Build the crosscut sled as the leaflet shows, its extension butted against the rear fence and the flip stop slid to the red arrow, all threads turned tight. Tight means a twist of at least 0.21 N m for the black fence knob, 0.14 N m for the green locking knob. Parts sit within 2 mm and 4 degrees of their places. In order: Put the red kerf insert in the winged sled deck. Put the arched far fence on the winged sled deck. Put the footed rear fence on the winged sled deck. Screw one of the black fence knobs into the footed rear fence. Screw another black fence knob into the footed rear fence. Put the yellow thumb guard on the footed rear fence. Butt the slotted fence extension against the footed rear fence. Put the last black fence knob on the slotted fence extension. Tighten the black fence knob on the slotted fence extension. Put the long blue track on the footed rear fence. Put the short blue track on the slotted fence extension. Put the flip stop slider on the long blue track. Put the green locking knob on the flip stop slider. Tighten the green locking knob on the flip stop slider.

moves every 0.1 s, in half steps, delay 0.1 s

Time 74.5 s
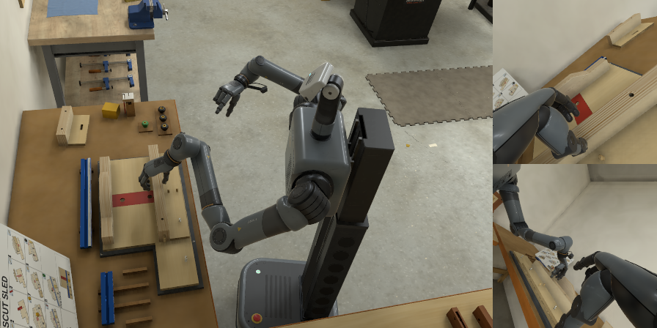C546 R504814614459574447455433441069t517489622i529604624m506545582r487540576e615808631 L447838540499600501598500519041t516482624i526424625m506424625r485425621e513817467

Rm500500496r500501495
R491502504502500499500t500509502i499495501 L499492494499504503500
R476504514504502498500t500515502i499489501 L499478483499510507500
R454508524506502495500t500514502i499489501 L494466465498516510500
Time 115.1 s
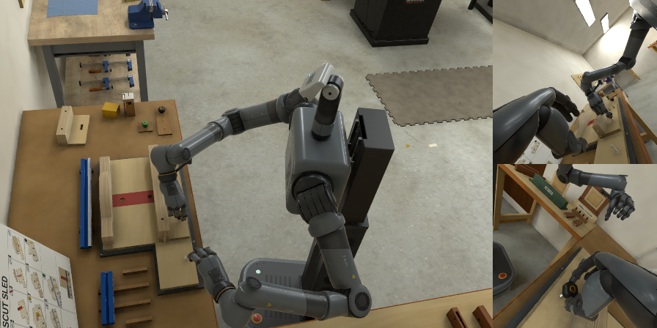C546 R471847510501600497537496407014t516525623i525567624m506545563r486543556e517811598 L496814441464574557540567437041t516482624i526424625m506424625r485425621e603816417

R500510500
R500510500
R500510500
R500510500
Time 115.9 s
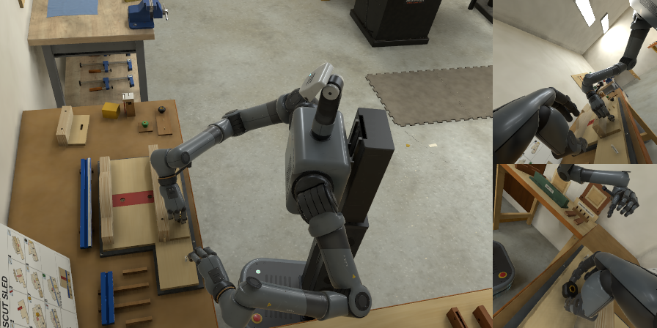C546 R471850510501600496537496407014t517525623i525567624m506545563r486543556e518812598 L496814441464574557540567437041t516482624i526424625m506424625r485425621e603815417

hold
hold
hold
hold
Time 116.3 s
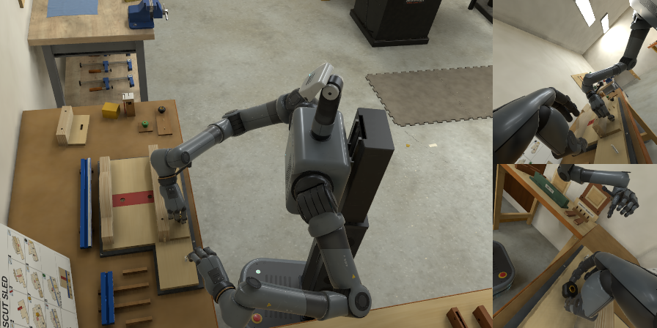C546 R471850510501600497537496407014t517525623i525567624m506545563r486543556e518812598 L496814441464574557540567437041t516482624i526424625m506424625r485425621e603816417

hold
R497500499t502513497i499487496
Rt500501500i500499500
Rt500499500i500501500
Rt500499500i500502500
Rt500499500
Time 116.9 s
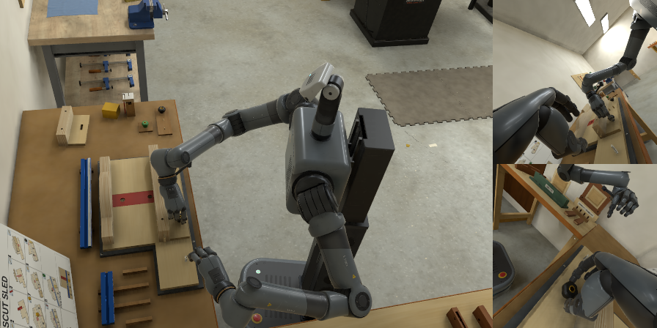C546 R471850510501600497537496407017t517523623i525569625m506545563r486543556e517812598 L496814441464574557540567437041t516482624i526424625m506424625r485425621e603815417

R500500500
hold
hold
R503500501496500506500
R505500502493502517500
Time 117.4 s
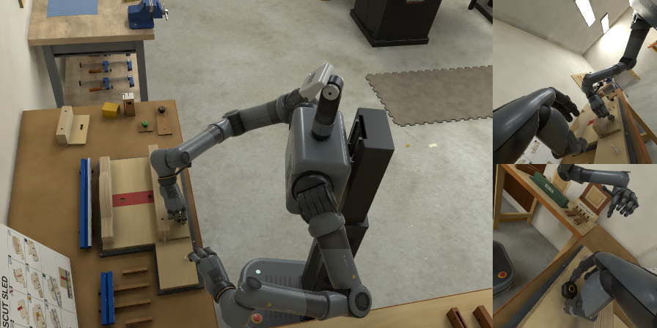C546 R471850509500600496537496407018t517522623i526570625m506545563r486543556e517812598 L496814441464574557540567437041t516482624i526424625m506424625r485425621e603816417

R506500504490502525500
R507500501487500528500i500499500
R507502501487500528500
R507502501489502528500
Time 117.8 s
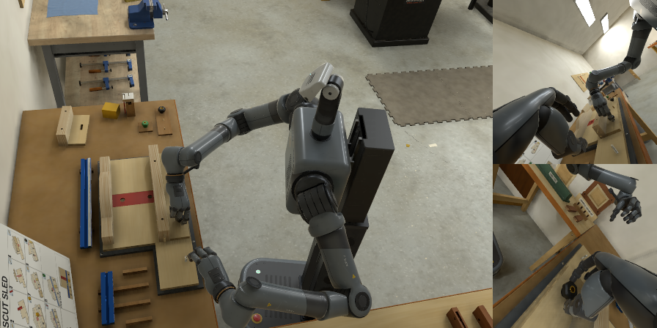C546 R471850509482598488537495407018t516522623i526569625m506545563r486543556e523816604 L496814441464574557540567437041t516482624i526424625m506424625r485425621e603816417

R511500510490502520500
R516500528495500509500
R506500526
R485500505500500500500i500497499
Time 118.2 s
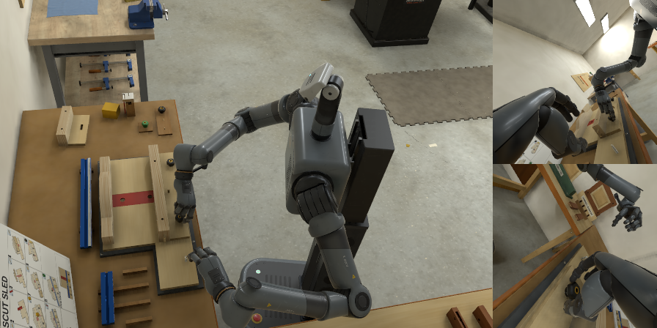C546 R474850513470594483536495407019t516522623i526571625m506545563r486543556e530819610 L496814441464574557540567437041t516482624i526424625m506424625r485425621e603816417

R464502490
R452502488i499493499
R466500481i499490499
R503500465i499489499
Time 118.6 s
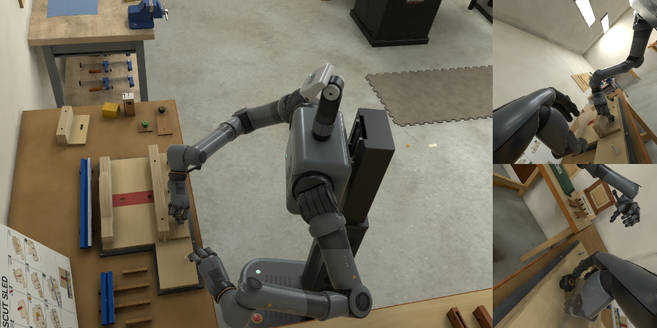C546 R467850510470594483537495407020t516522623i526573625m506545563r486543556e527818608 L496814440464574557540567437041t516482624i526424625m506424625r485425621e603815417

R531500467i499495499m500500501r500500501
R540498490i500502500m500499505r500499505
R540500510i501505501m500500506
R548500512t504505500m500500506r500499505
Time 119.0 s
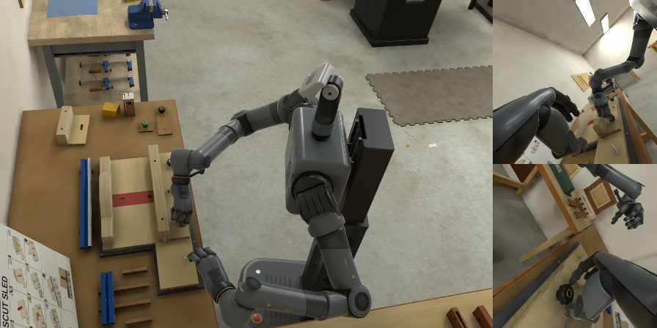C546 R472850507469594483536495407022t512516624i525566624m506544566r487542559e527819606 L496814441465574557540567437041t516482624i526424625m506424625r485425621e603816417

R535500521t506509499m500500503r500499503
R501500535t507512499m500499502
R470500530t505510499
R461500507t500502500m500500502r500499501
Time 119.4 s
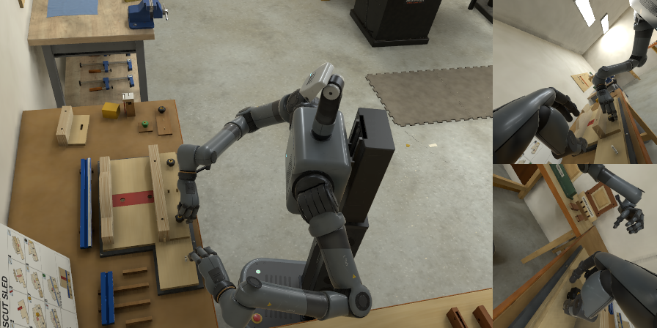C546 R475850513470594483536495407017t518523623i526569625m506544570r487541563e531820611 L496814441464574557540567437041t516482624i526424625m506424625r485425621e603816417

R461500492t498499501m500500503r500499502
R453500489t498497500
R468502480t499498500i499493499
R503502465i499492499
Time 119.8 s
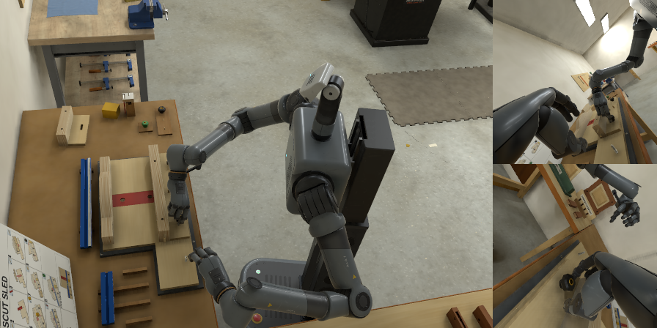C546 R467850510470594483537495407019t517523623i526574626m506544573r487540565e527818608 L496814440464574557540567437041t516482624i526424625m506424625r485425621e603816417

R531500467i500497499r500500501
R538498491i500501500m500500501
R542500509r500500501
R548500512t504505500r500500501
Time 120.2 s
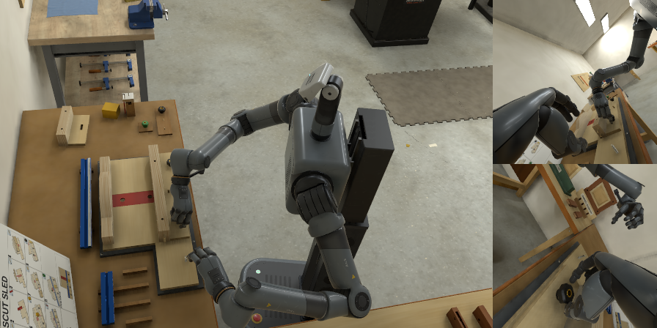C546 R472850507469594483536495407024t512516624i526569625m506544574r487540565e527819606 L496814441465574557540567437041t516482624i526424625m506424625r485425621e603816417

R535500521t507510500
R501498535t507513500
R473500531t504511499
R462502509t500502500
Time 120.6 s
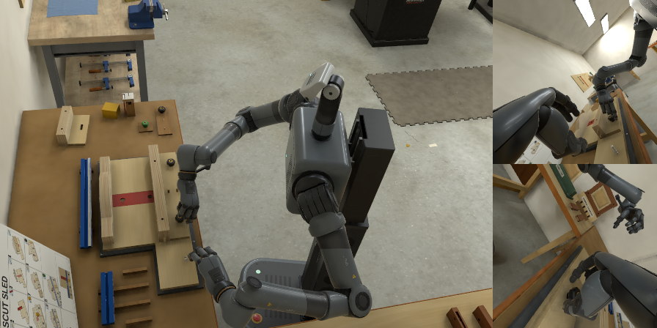C546 R475850513470594483536495407017t518524624i526570625m506544574r487540566e531819611 L496814441464574557540567437041t516482624i526424625m506424625r485425621e603816417

R458500491t498498500
R453500489
R469502482i499493499
R505502464i499492499
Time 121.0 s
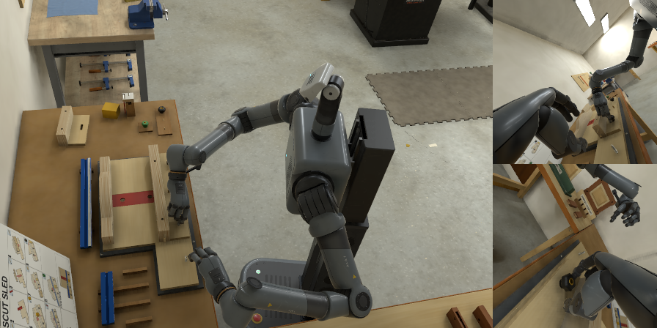C546 R468850511470594483537494407020t517524624i526576626m506544574r487540566e526817608 L496814441464574557540567437041t516482624i526424625m506424625r485425621e603815417

R532500465i500497500
R538498491
R540500510i500501500
R548500512t504505500i500501500
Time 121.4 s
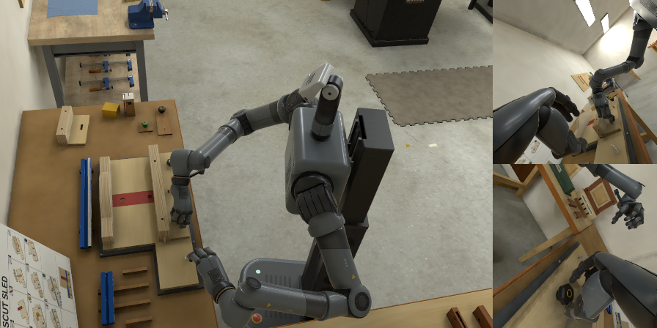C546 R471851506470594483536495407022t513518624i526569625m506544574r487540566e526818606 L496814441465574557540567437041t516482624i526424625m506424625r485425621e603816417

R535498521t507510499
R502498537t507513499
R473500533t505511499
R462502509t501502500
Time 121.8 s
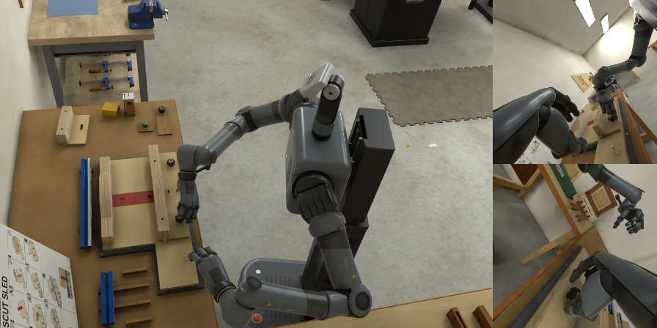C546 R476850512470594483536495407018t517522623i526570625m506544574r487540566e531819612 L496814441464574557540567437041t516482624i526424625m506424625r485425621e603816417

R458500491t499498500
R452500488t498497500
R468502480i499493499
R503502465i499492499
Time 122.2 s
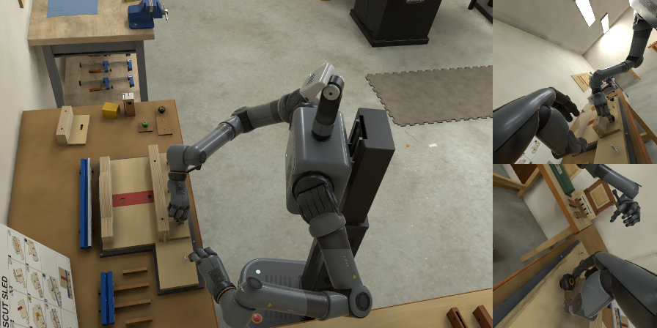C546 R468850511470594483537494407020t518524623i526576626m506544574r487540566e526817608 L497814441464574557540567437041t516482624i526424625m506424625r485425621e603815417

R531500467i500497499
R538498491i500501500
R542498509
R548498512
